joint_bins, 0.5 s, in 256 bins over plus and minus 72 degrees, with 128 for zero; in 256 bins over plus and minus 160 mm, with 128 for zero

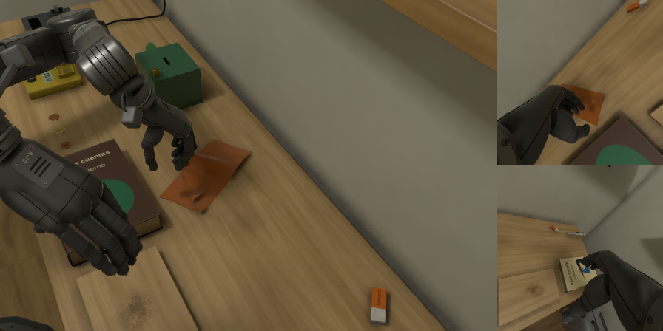R joints 122 11 -74 87 -106 102 -107, 515 30 269, 0 0 -100, 100 0 0, 96, tips 15 -12 123, 21 106 124, 4 106 125, -13 107 122, -28 104 102. L joints 89 66 -62 117 69 -105 79, 463 332 92, -17 -13 -98, -79 -58 21, 30, tips 15 -25 125, 21 -69 125, 4 -69 126, -12 -70 122, -27 -72 110. Torso joints 178. Camera 796 -258 726, -20 69 -70, 96 28 0

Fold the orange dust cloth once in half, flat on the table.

128 128 128 128 128 128 128 255 128 128 128 128 128 128 128 128 128 128 128 128 128 128 128 121 129 123 121 107 143 120 44 128 121 127 128 133 128 128 132 127 128 133 128 128 134 128 128
